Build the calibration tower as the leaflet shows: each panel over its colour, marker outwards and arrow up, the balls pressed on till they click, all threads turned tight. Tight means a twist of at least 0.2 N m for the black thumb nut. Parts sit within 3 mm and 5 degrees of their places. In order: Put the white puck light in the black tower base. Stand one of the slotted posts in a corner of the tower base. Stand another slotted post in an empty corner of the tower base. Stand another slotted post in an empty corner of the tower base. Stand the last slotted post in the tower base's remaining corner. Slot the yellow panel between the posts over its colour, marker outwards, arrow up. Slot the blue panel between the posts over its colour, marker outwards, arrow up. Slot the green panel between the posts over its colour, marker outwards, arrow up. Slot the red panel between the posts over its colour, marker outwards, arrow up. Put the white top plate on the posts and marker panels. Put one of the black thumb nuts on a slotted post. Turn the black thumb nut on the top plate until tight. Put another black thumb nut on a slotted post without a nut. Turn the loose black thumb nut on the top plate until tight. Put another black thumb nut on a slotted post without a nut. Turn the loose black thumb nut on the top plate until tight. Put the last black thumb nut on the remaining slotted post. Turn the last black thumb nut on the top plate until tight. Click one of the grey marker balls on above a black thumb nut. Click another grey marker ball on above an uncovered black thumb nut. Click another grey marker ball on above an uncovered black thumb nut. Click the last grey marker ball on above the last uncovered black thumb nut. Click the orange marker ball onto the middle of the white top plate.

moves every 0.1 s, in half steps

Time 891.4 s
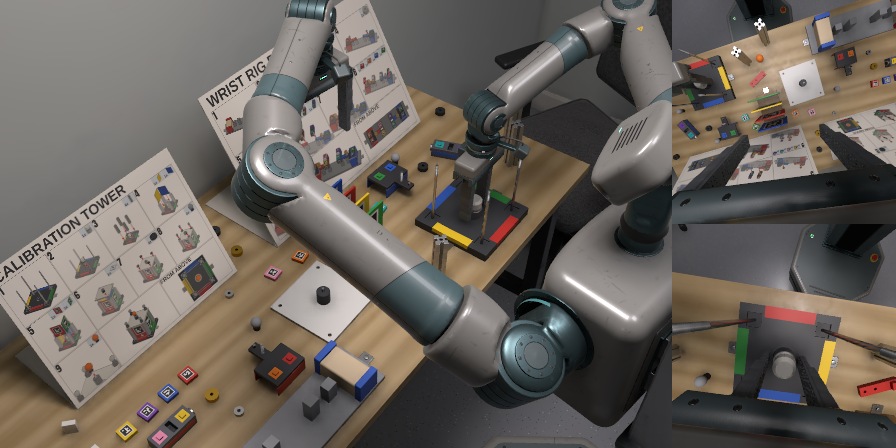C546 R568812562500600500437500422052e639714596 L486744541500600500426500432128e474691458

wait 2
R501472497
R501442497e509466492
R501408497e518448487
R499386494500498500497e514436480
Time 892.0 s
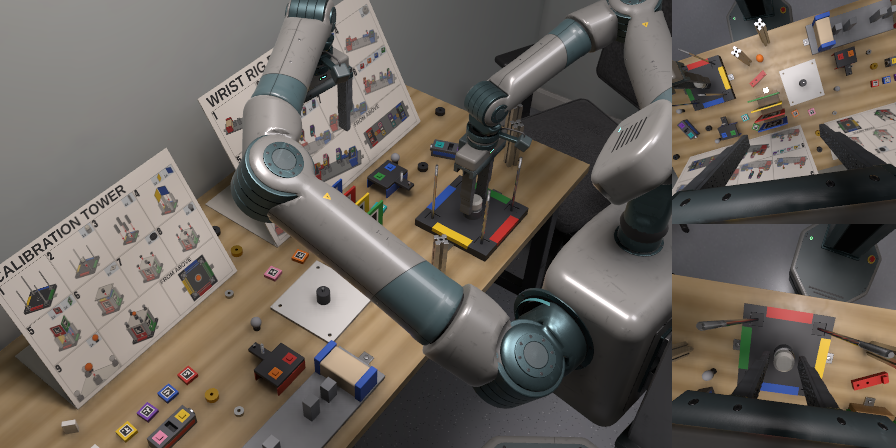C546 R567807562500600500437500422052e641709595 L486744541500600500426500432128e474691458

R486386471500484500500
R471396443500468500500
R457420414499454498500
R446438397501446497495
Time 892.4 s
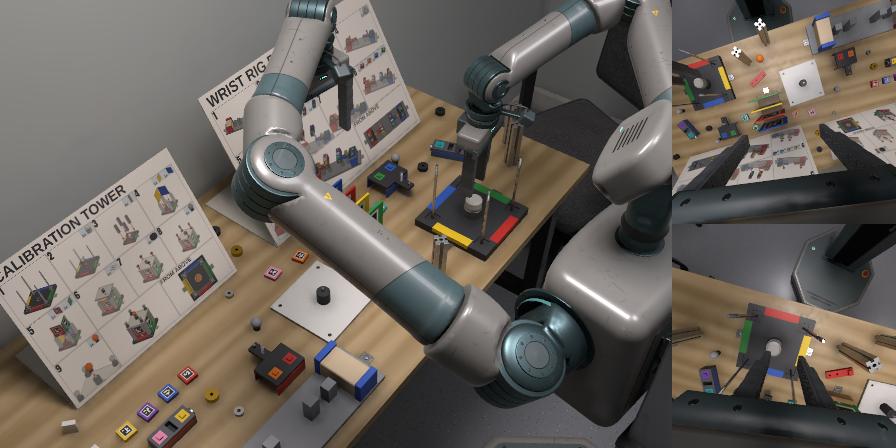C546 R564787555499600500449500414049e638699591 L486744541500600500426500432128e474691458

R441452388499442498500e393462468
R439456385500440500500
R440458382500440500500
R441460384500442500500
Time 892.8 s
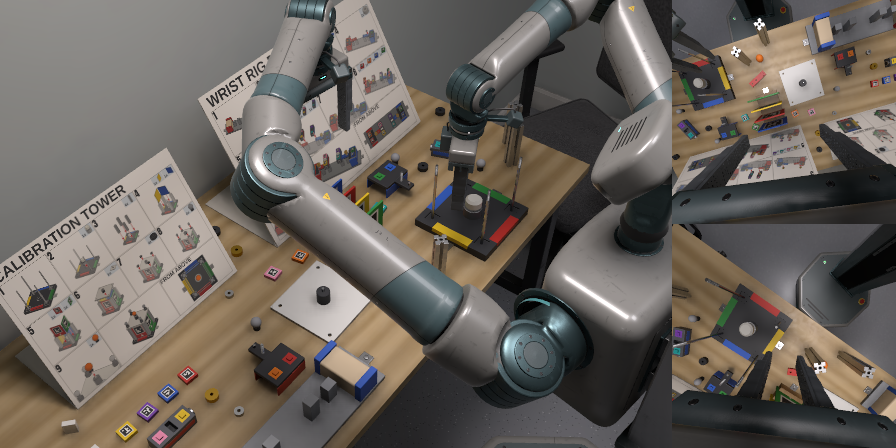C546 R553779536500600501482501402044e620692585 L485744541500600500426500432128e474690458

R447476394498452501500
R456496410498462501500e415496462
R473520442
R487532470498488501500
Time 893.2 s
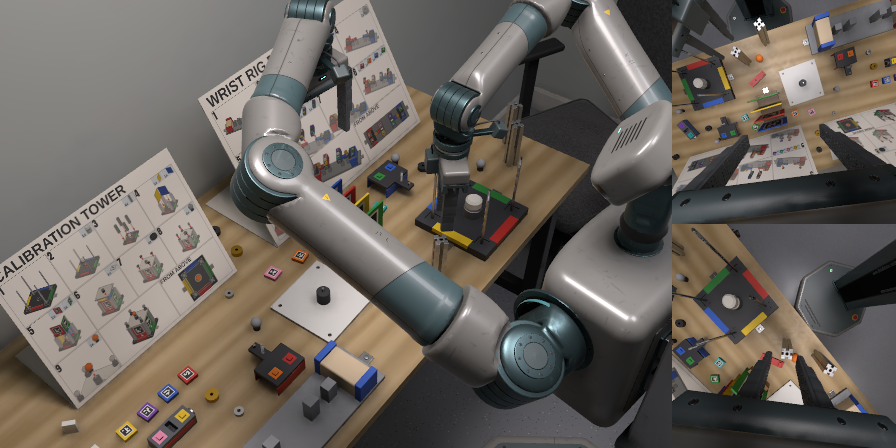C546 R545778521500600501506501400044e604690578 L485745541500600500426500432128e474691458

R497532490
R501526497
R502516499
R502510499
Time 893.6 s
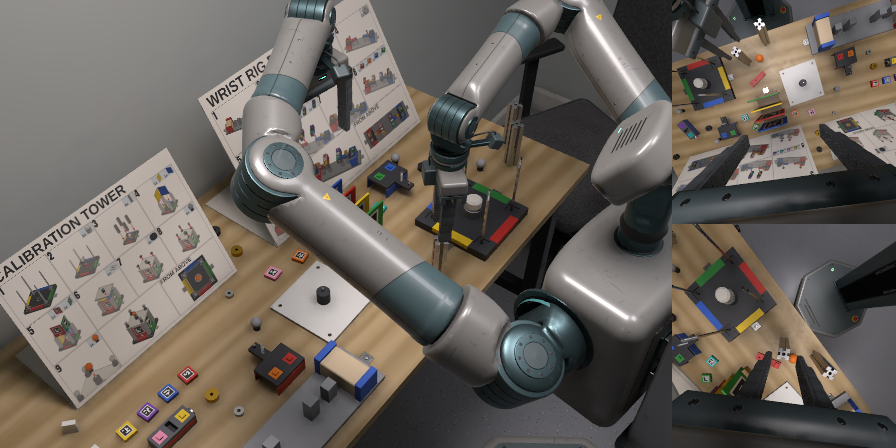C546 R545783520500600500508500400044e602693578 L485744541500600500426500432128e474691458

hold
hold
R502500499
hold
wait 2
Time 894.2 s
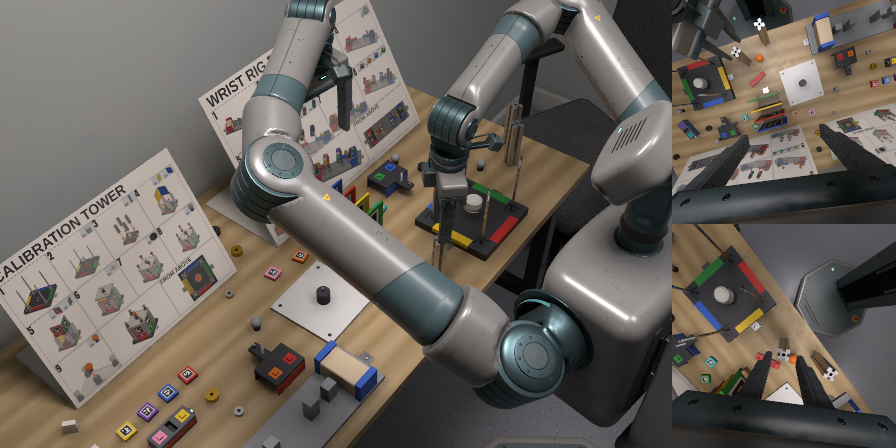C546 R545783520500600500508500400044e602693578 L485744541500600500426500432128e474691458

R503518501
R503538501
R503554501
R502556499
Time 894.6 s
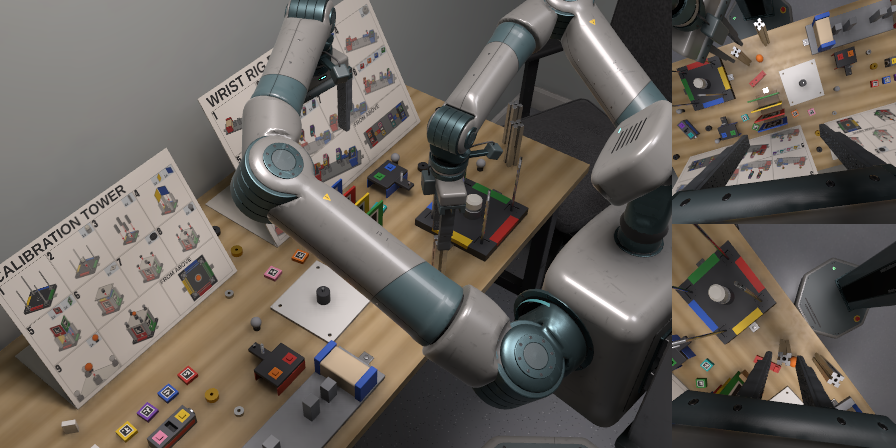C546 R545789520500600500508500400044e600696579 L485744541500600500426500432128e474691458

R503548498
R503536498e487518501
R503522498e490510499
Re495506499
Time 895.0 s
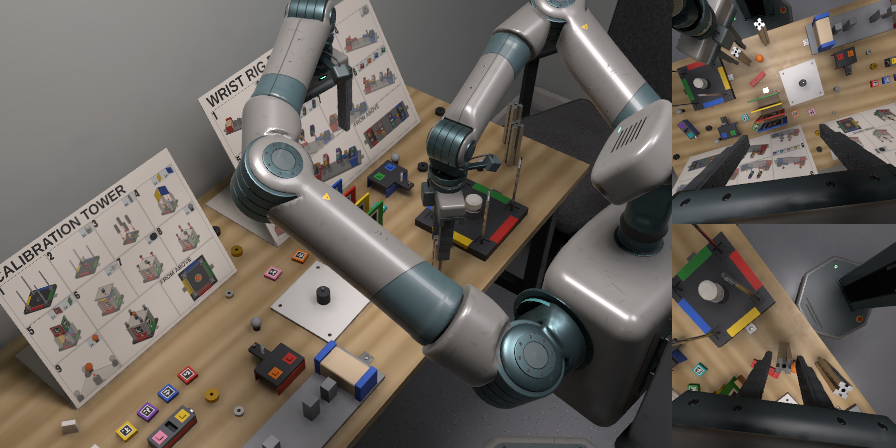C546 R545796520500600500508500400044e598700580 L485744541500600500426500432128e474690458

R502504499
hold
hold
hold
R502498499502500499460
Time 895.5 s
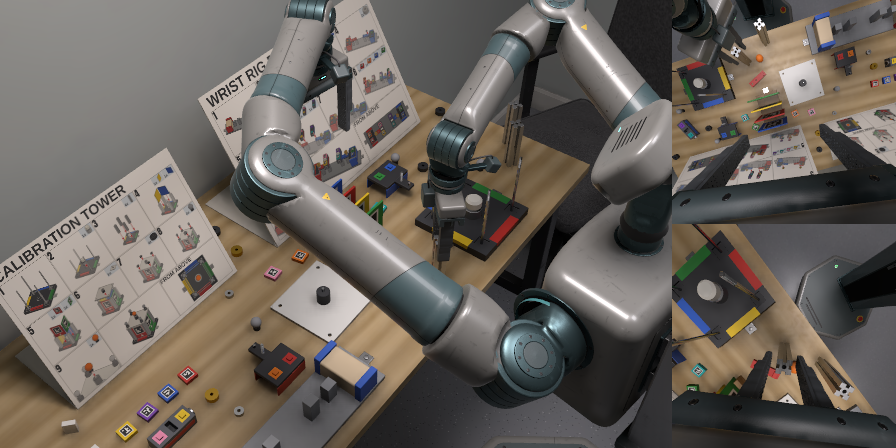C546 R545796520500600500508500400044e598700580 L485745541500600500426500432128e474690458

R502498499502500499460
R500498500500500500471
hold
hold
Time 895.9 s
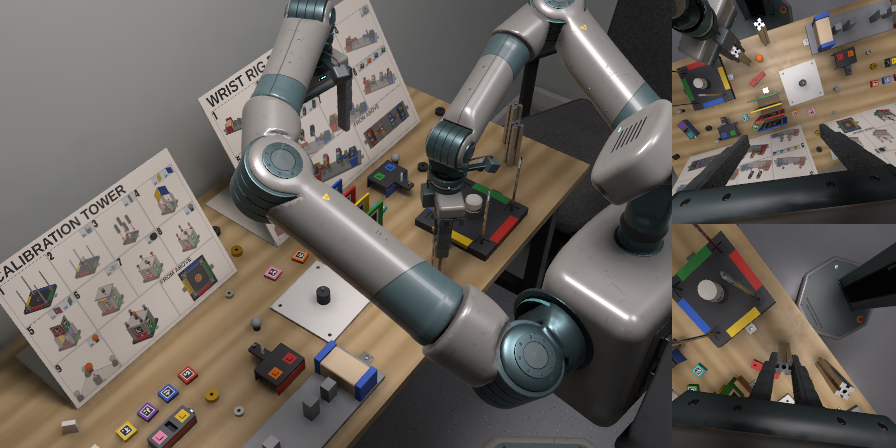C546 R545796520500600500508500400025e598700580 L485744541500600500426500432128e474690458

R502498499
hold
hold
R502472499
R503446501
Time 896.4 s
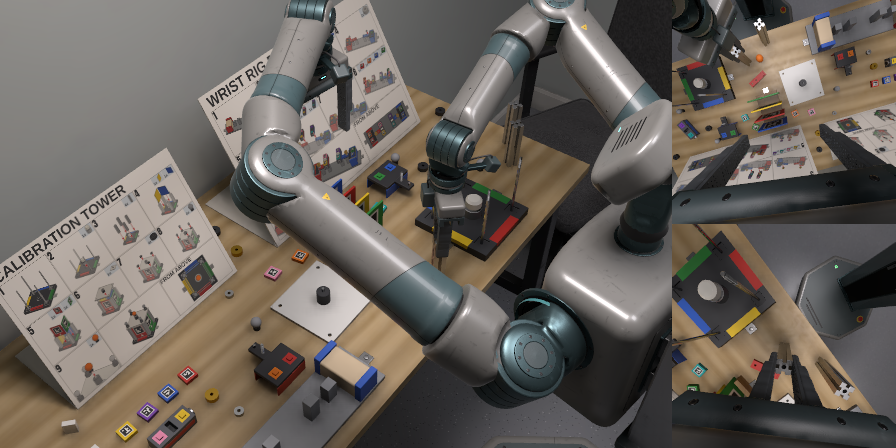C546 R545796520500600500508500400025e598700580 L485744541500600500426500432128e474690458

R507414512500510500500
R511396526500520500500
R518390547500528500500
R524394565500532500500e587452509
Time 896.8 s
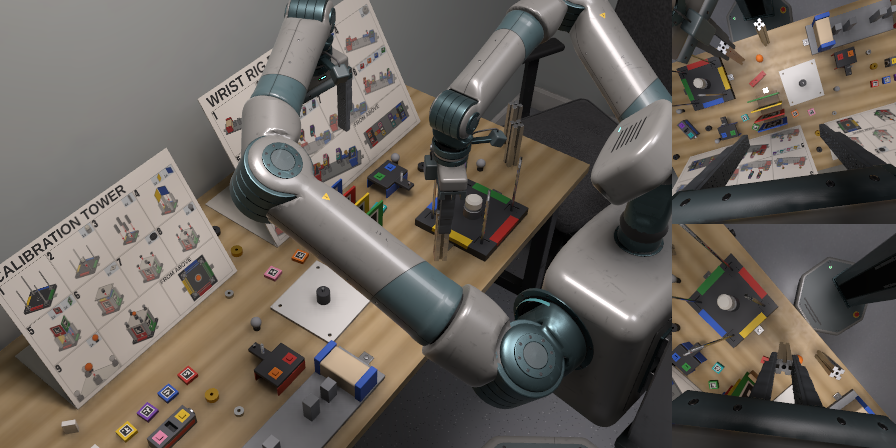C546 R546782523500600500501500400025e607692580 L485744541500600500426500432128e474690458

R529402581502532499500
R530412591502534499500
R533420599502534499500
R535428603500534500500
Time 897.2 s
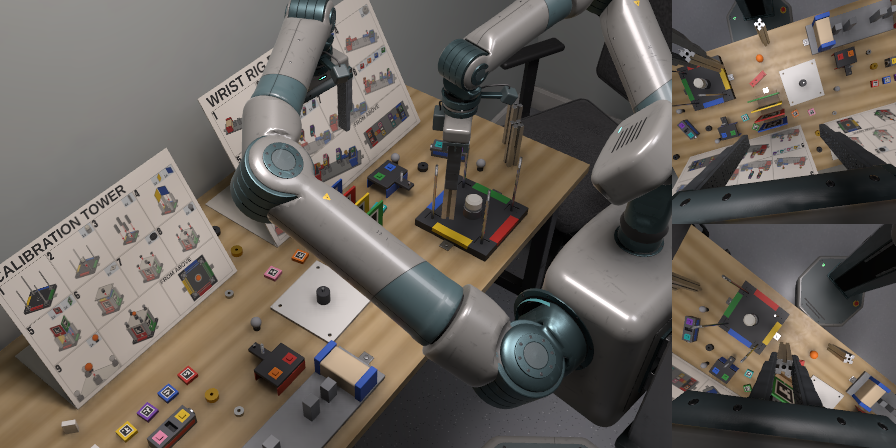C546 R551765539500600500479500402025e623686582 L485744541500600500426500432128e474691458

R538434608500534500500e586494512
R539438609500534500500
R537442610502534499500
R537444610502534499500
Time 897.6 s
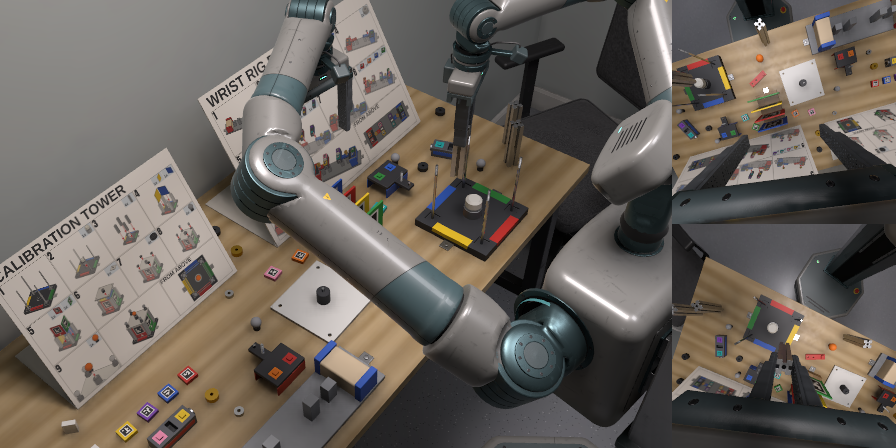C546 R557754558500600499460499408025e638686584 L486744541500600500426500432128e474691458

R536448613502534499500
R538450612503534501500e550504503
R536462604503530501500e540504502
R531476588502526499500e530506503
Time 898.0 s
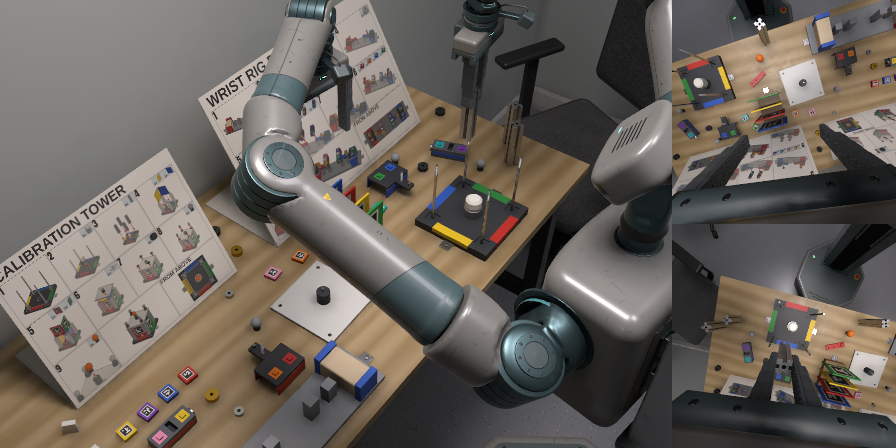C546 R563746577500600499443499418025e647686585 L486745541500600500426500432128e474691458

R520502558502518499500
R510522529
R503530510
R500524500
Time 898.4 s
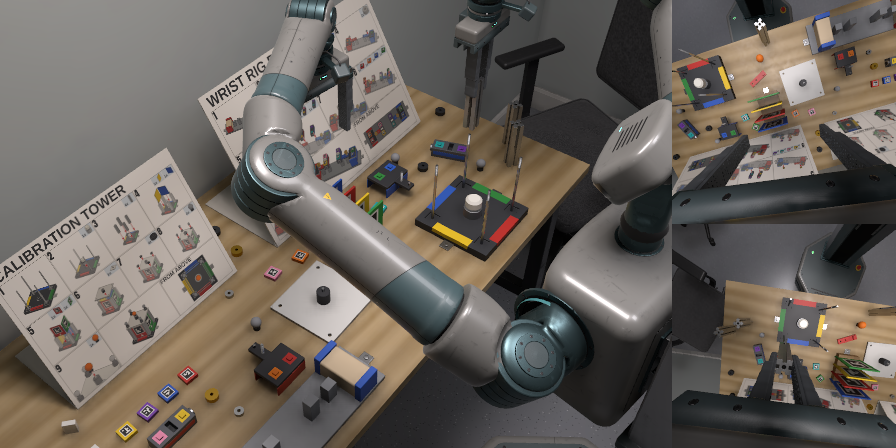C546 R565748584500600500437500422025e650689586 L486744541500600500426500432128e474691458

R501514497
R500508496
hold
hold
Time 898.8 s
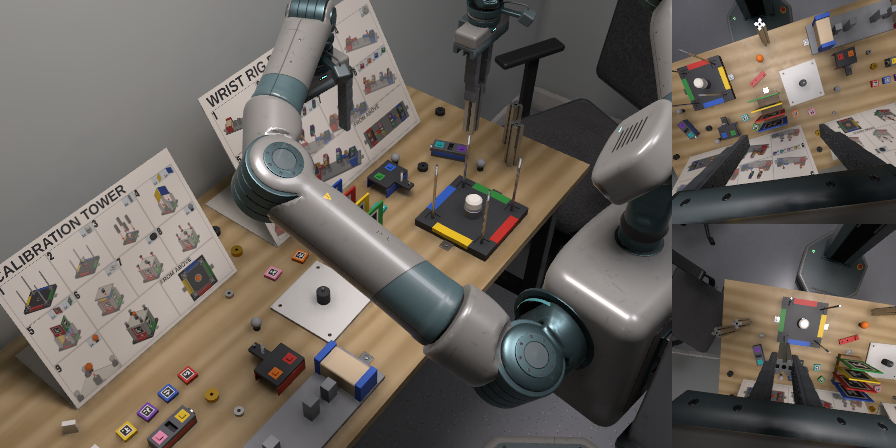C546 R566751585500600500437500422025e650690587 L486744541500600500426500432128e474691458

hold
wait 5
R501502497
R501508497
R501512497
